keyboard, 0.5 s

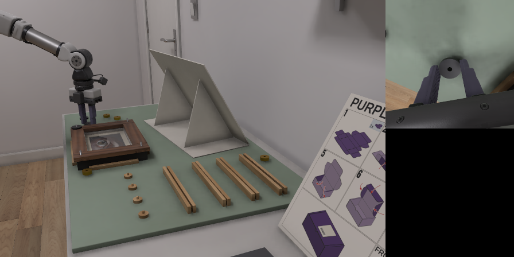R -393 420 1369, 0 100 0, 89 0 -45, 32. Base. Camera 456, -1 32 95, 100 4 0

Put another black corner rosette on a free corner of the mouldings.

> d59 r43 s23 x32
